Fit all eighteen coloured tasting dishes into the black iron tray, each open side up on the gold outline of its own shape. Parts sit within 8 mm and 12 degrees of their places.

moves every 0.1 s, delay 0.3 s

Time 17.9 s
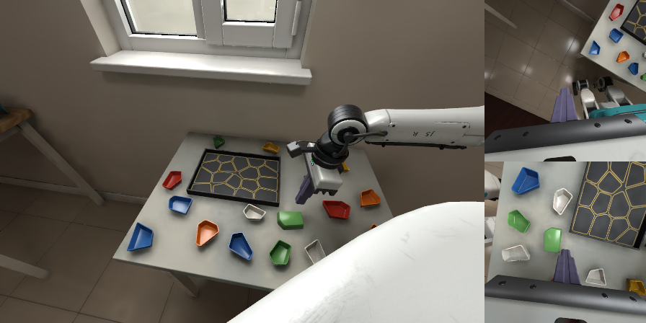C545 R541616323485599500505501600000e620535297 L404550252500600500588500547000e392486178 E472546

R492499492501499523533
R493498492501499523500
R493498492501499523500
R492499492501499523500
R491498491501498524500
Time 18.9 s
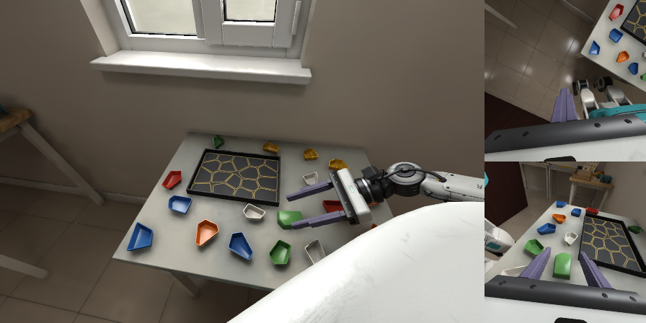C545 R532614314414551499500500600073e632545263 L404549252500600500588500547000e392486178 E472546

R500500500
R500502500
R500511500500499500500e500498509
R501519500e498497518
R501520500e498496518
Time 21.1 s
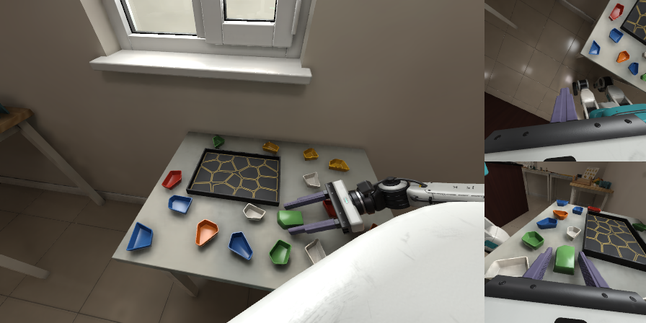C545 R532623314412548499499500600063e630542273 L404549252500600500588500547000e392486178 E472546

R500500500500500500497
hold
R500500500500500500497
hold
R500500500500500500497
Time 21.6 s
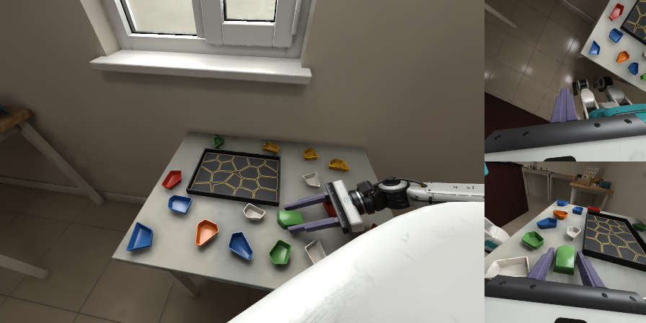C545 R532623314412548499499500600057e630542273 L404549252500600500588500547000e392486178 E472546

hold
R500500500500500500497
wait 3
R499494500500500501500
R499487500500501500500
R500481499500501493500
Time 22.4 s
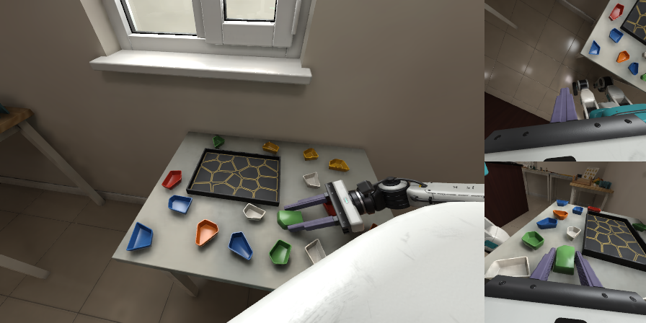C545 R532623314412548499499500600050e630542273 L404549252500600500588500547000e392486178 E472546

R502479499500500485500
R504486500499500479500
R505493500498502477500
R505496500499503477500
R506496500499502476500e496493516
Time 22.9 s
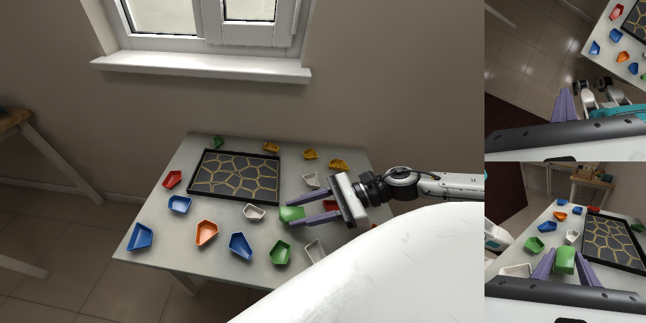C545 R532616314418557499499500600050e632535270 L404549252500600500588500547000e392486178 E472546

R507496501499503476500e494505521
R508496503499504476500
R509497502499503475500
R508497501499503475500
R508496500499503476500
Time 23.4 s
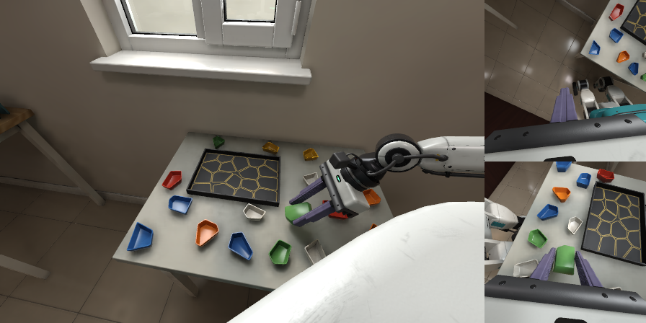C545 R535613313451587500503502600050e629528278 L404550252500600500588500547000e392486178 E472546

R508496500498503476500
R509500499497503475500
R509503499497503475500
R509504499496503475500
R508504498496502476500e451508534
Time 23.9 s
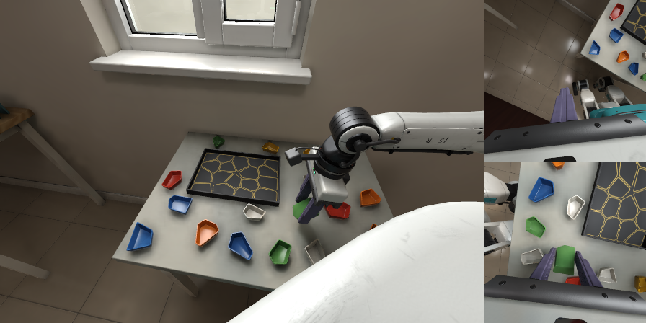C545 R540611314496600500509501600050e617538302 L404549252500600500588500547000e392486178 E472546

R507504498496502476500e451499530
R508502500497502476500e452499524
R508503499496502476500e453497520
R508504498496502476500e452494517
R507503499496502476500e452495513
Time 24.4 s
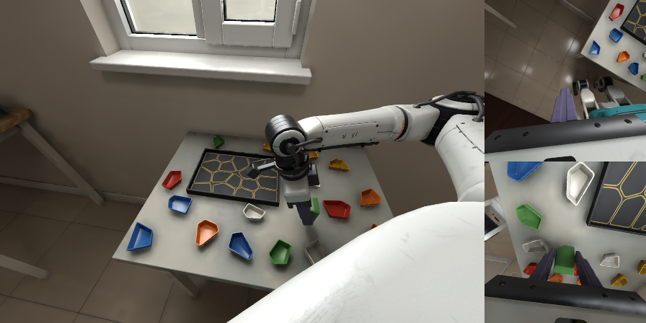C545 R544613313542591492515502599050e591545323 L404549252500600500588500547000e392486178 E472546

R506502499497502477500e453495509
R504502500497502481500e458494506
R502503501498501487500e467498502
R500502500499500493500
hold
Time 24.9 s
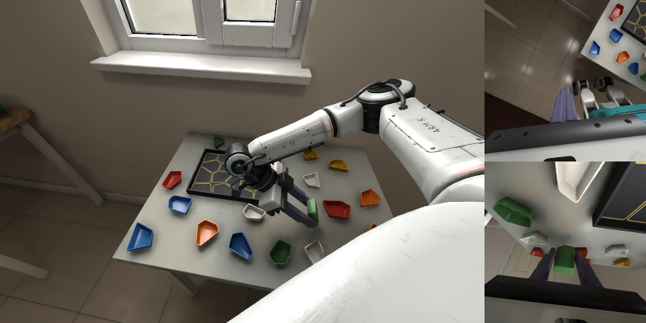C545 R548615312578561484520500598050e564543331 L404550252500600500588500547000e392486178 E472546

hold
hold
R500507500499499501500e496495501
R501513500e491494501
R499511500e489497500
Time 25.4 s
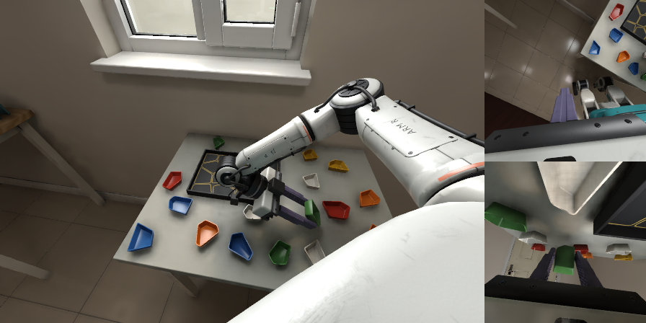C545 R548616313585550483520499598050e555543332 L404551252500600500588500547000e392486178 E472546

R496507500e491497500
R494505501e488499499
R492503502e488499499
R491504502e489500499
R492505502
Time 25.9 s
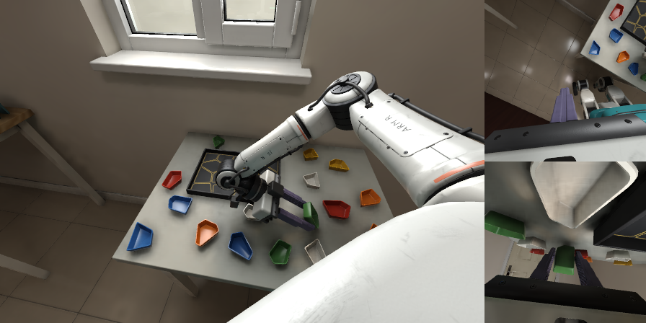C545 R548620313585550483519500598050e550540332 L404549252500600500588500547000e392486178 E472546

R491506502
R492507501
R495505500
hold
hold
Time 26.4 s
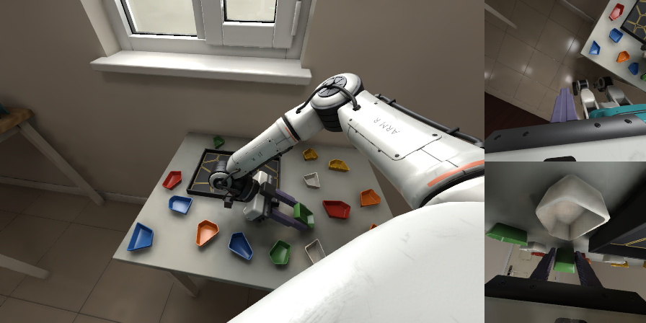C545 R543622314585550483520500598050e545542331 L404550252500600500588500547000e392486178 E472546

R500500500500500500522
hold
hold
hold
hold
hold
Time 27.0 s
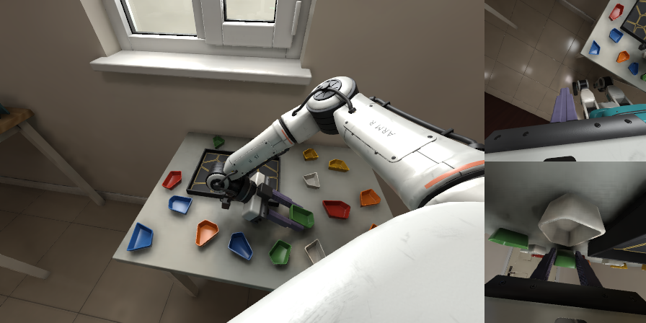C545 R542623314585550483520501598051e543543331 L404550252500600500588500547000e392486178 E472546

hold
hold
R499491501501501504500
R498483502503501509500
R499486501504500517500
R501493500505500524500
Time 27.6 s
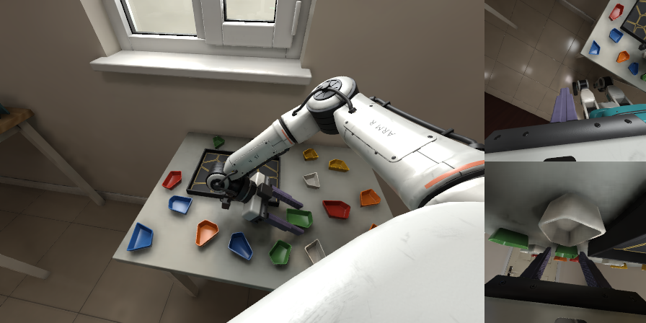C545 R542623314585550483520501598072e544543331 L404550252500600500588500547000e392486178 E472546

R502497500505500527500
R501497499505500527500
R500496499506501527500
R500496500506501527500
R501496500505500527500
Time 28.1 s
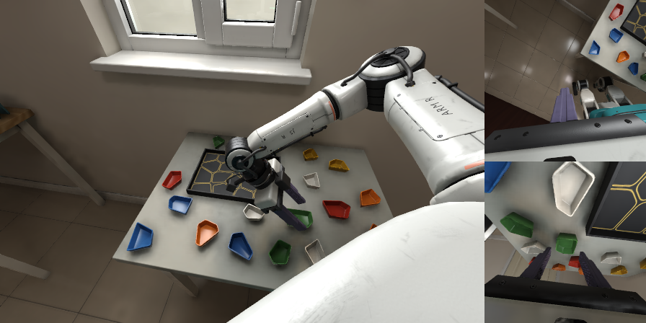C545 R542617314561578488520500598072e567530331 L404550252500600500588500547000e392486178 E472546

R501496500505500526500
R500497500504500521500
R500499500503500514500
R500500500502500507500
hold
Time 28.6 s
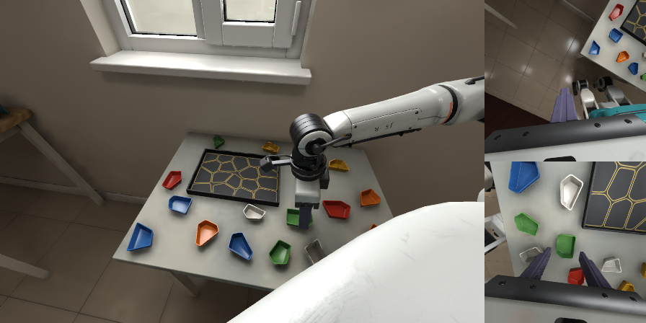C545 R542615314513599497520500598072e606530313 L404550252500600500588500547000e392486178 E472546

R500501500
hold
hold
hold
R501500500
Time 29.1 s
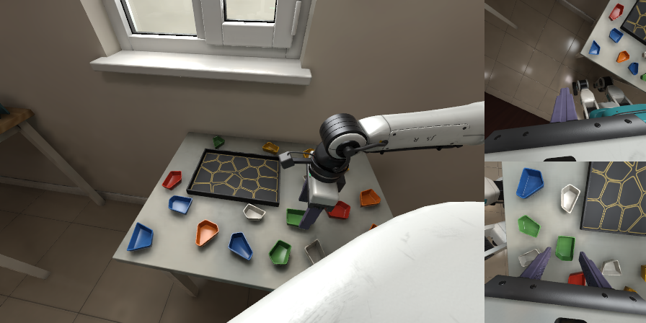C545 R542615314500600501520499598072e615533304 L404550252500600500588500547000e392486178 E472546

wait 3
R490497501499501500460
R478495502499501500460
R465495504499501500460
R456496506500501500460e455484537
R448497507500501500460e447483537
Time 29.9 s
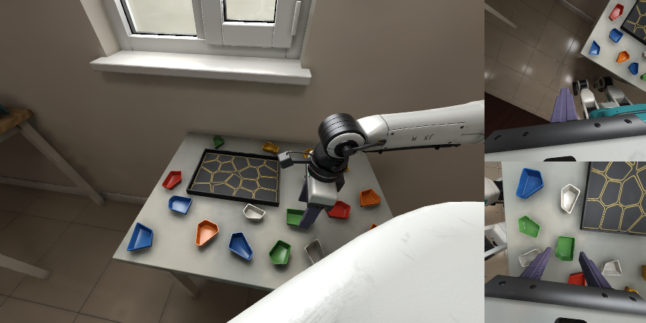C545 R540614314500600500521500598072e614532306 L404550252500600500588500547000e392486178 E472546

R444498508500502501468e441488532
R442500507500502501500
R443501507500502501500
R442501508500502501500
R442501508501502501500
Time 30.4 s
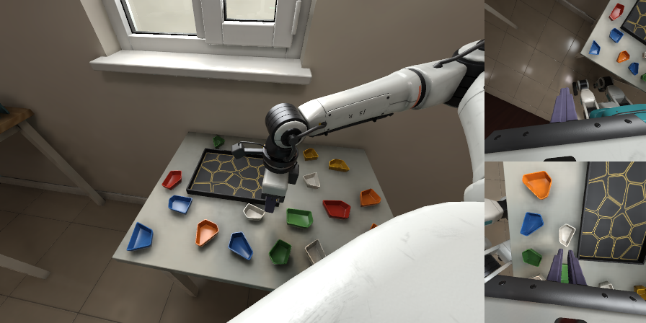C545 R515612318500600499523501597002e587525325 L404550252500600500588500547000e392486178 E472546

R443502507e445501504
R443503508500501501500e445502499
R443503508500502501500e448507496
R444503508501502501500e448508492
R452503507501502501500e455508490
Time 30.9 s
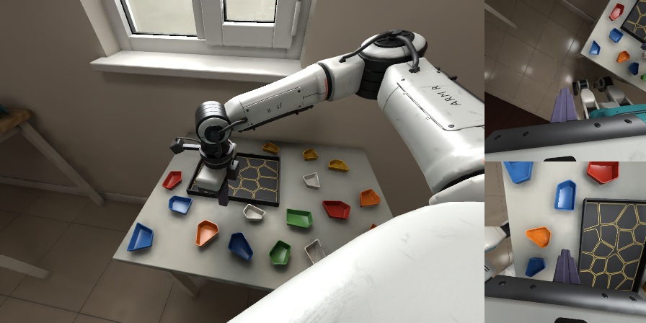C545 R483613321500600499527501596000e554525332 L404550252500600500588500547000e392486178 E472546

R462504506
R475504505
R487504503
R494502502
R497501502
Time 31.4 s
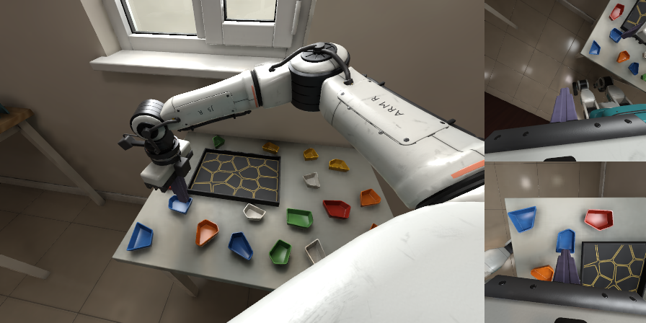C545 R455615324500600499530501595000e528529327 L404549252500600500588500547000e392486178 E472546

hold
hold
R501500500
hold
R500501500
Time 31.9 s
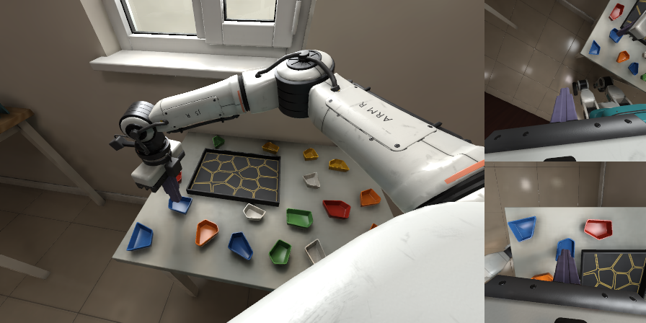C545 R451616325499600499530501595000e524530326 L404549252500600500588500547000e392486178 E472546

R500506500500501500500
R500513500
R500515500
R500514500
R500511500
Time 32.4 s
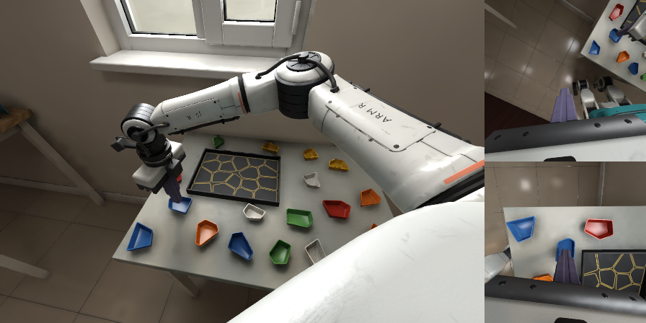C545 R451617325499600500531501595000e524531326 L404549252500600500588500547000e392486178 E472546

R500508499
hold
R500501500
hold
hold
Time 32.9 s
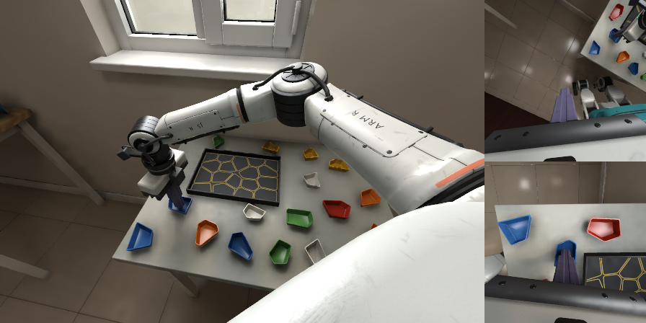C545 R451624325499600499531501595000e523535325 L404549252500600500588500547000e392486178 E472546

R500500500500500500517
hold
hold
hold
hold
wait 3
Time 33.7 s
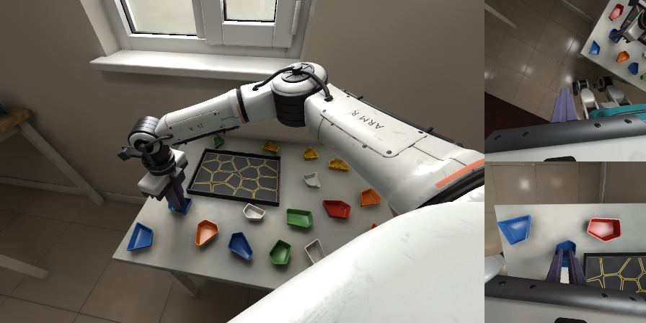C545 R451624325499600500531501595015e523535325 L404549252500600500588500547000e392486178 E472546

hold
hold
R499499500
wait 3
R500487500
R502475501
R511477503
R522486507
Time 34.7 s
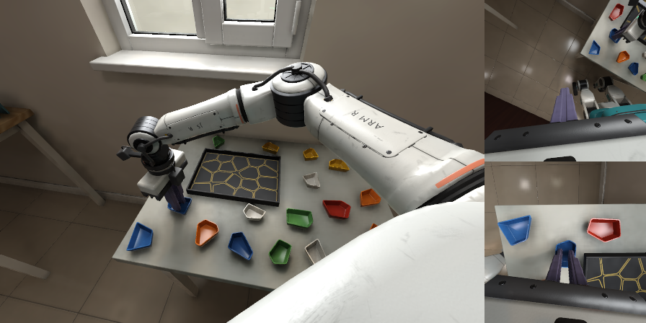C545 R451624325499600500531501595015e523535325 L404549252500600500588500547000e392486178 E472546

R536492512500499500500
R549494516
R557496518499498499500
R560497519499498499500
R562499520e558493500
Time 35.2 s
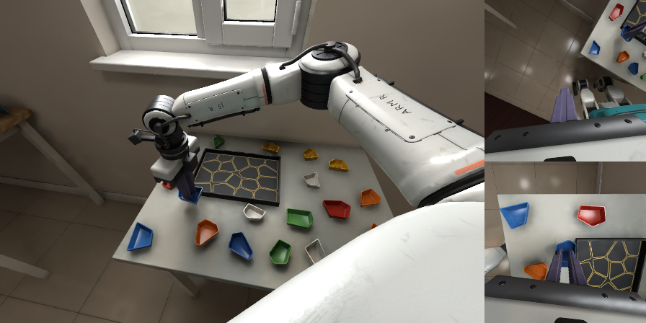C545 R463614329499600500530500595015e534528329 L404549252500600500588500547000e392486178 E472546

R562500519500498499500
R561500519
R560500519500498499500
R553502517
R542503514
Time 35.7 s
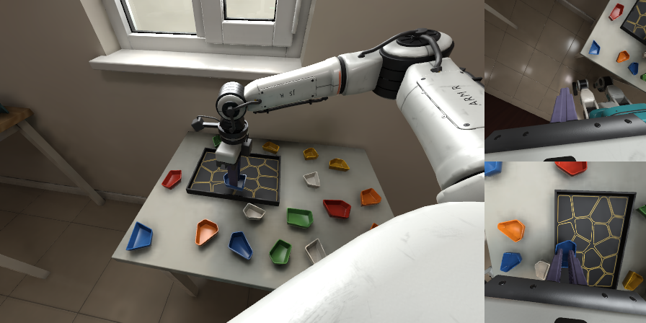C545 R497612340499600500527500596015e566525331 L404549252500600500588500547000e392486178 E472546

R528502509
R517502505500499499500
hold
R502501501
hold
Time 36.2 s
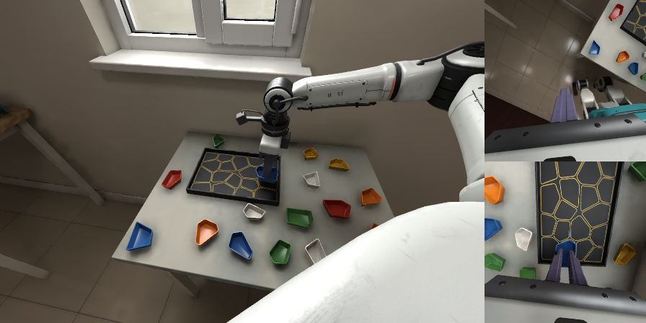C545 R520613348499600500525500597015e589527324 L404549252500600500588500547000e392486178 E472546

hold
R500507501500499500500
R500514501500497500500
R501516501500497500500e497502502
R500515501
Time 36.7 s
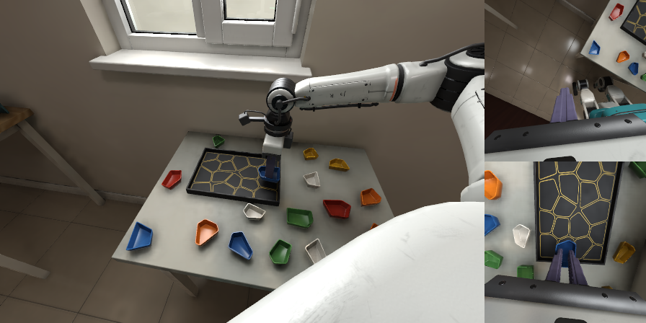C545 R521614348500600500524500597015e590528324 L404549252500600500588500547000e392486178 E472546

R500512500
R500508500
hold
R500501500
hold
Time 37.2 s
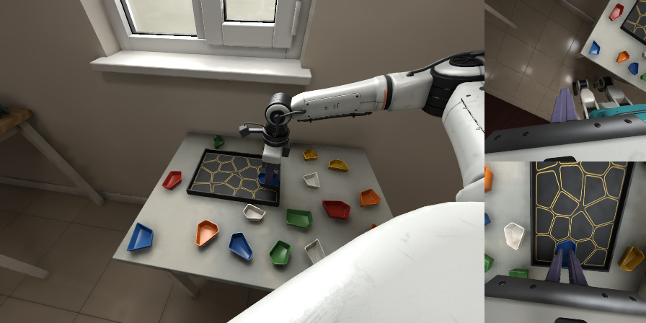C545 R521623348500600500521500598015e588530325 L404550252500600500588500547000e392486178 E472546

hold
R500501500500500500493
R500501500500500500493
R500501500500500500493
hold
R500501500500500501494
hold
R500500500500500500500
hold
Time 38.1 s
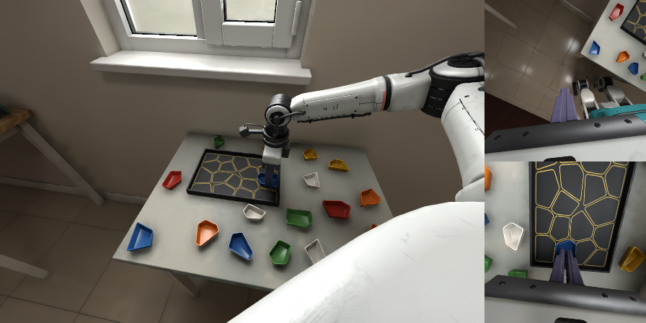C545 R521623349500600500521500598006e588531325 L404550252500600500588500547000e392486178 E472546

hold
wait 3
R500487500
R502476500
R510478503
R520486507
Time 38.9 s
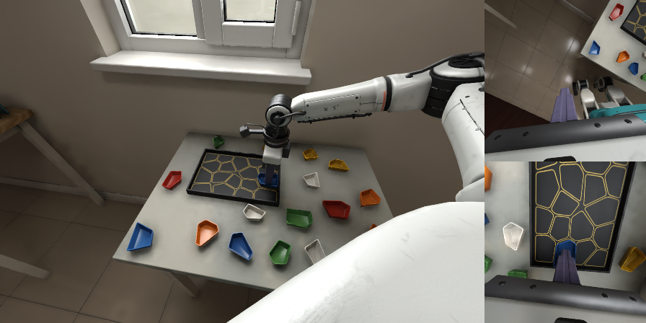C545 R521623349500600500521501598000e588531325 L404550252500600500588500547000e392486178 E472546

R534492510500499500500
R546495510
R553497504500499500500
R557498495
R554500482500499499500
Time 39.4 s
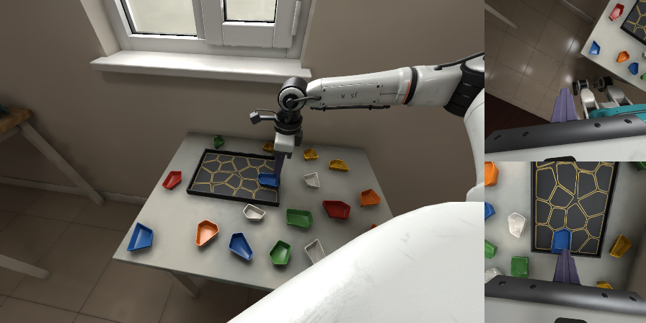C545 R530614351499600500521500598000e597529320 L404550252500600500588500547000e392486177 E472546

R548501469499498499500
R539502458
R530503451500499499500e528517448
R520504454
R512505462
